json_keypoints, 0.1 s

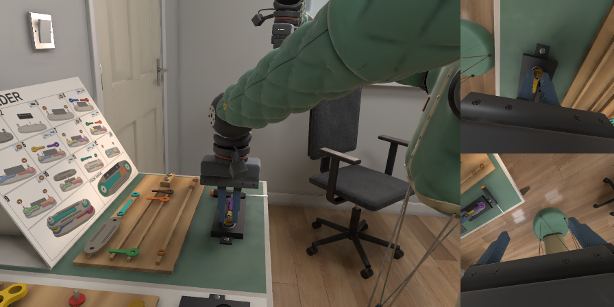R 537 84 1114, 0 0 -100, 0 -100 0, 110. L 553 429 855, 0 0 -100, 97 26 0, 15. Base. Camera 359 993 1190, 31 -89 -32, -94 -34 4
{"right": {"points": [537.3, 84.1, 1234.3, 537.1, 148.8, 1114.1, 537.0, 18.8, 1114.4]}, "left": {"points": [552.8, 428.8, 974.8, 569.5, 433.3, 854.7, 535.9, 424.3, 854.8]}, "base": [0.0, 0.0, 0.000]}

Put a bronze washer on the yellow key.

{"right": {"points": [537.4, 84.3, 1234.2, 537.2, 148.9, 1113.9, 537.2, 18.9, 1114.4]}, "left": {"points": [552.7, 428.7, 974.4, 562.3, 431.2, 854.4, 543.0, 426.1, 854.4]}}
